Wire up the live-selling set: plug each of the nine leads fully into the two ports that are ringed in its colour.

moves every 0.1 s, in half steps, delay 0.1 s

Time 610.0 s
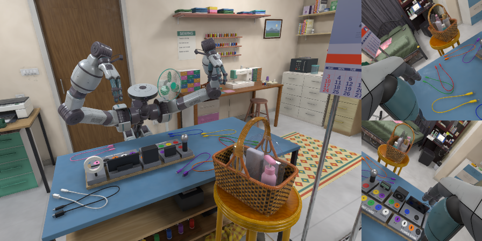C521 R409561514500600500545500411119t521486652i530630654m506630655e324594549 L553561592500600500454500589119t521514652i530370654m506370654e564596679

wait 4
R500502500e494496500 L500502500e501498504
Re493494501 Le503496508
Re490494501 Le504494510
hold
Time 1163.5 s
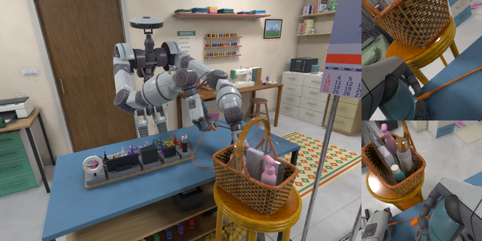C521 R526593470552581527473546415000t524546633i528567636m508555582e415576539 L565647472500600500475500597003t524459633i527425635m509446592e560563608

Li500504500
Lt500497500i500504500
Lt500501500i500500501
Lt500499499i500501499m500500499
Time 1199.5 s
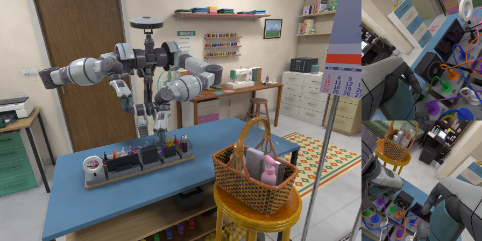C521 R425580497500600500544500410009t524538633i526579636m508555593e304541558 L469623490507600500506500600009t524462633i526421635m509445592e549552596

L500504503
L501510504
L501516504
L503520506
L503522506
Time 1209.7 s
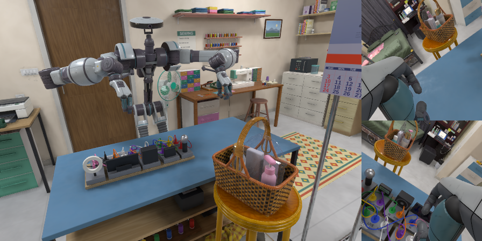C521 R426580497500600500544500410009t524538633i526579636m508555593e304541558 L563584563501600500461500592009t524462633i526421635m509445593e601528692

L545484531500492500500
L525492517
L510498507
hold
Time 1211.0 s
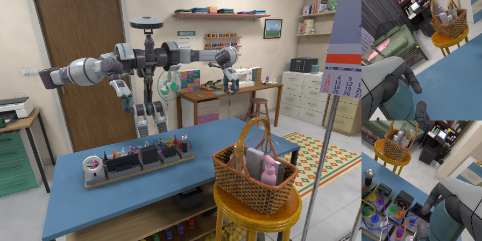C521 R425580497500600500544500410009t524538633i526579636m508555593e304541558 L574581570500600500456500590009t524462633i526421635m509445593e601527703

done
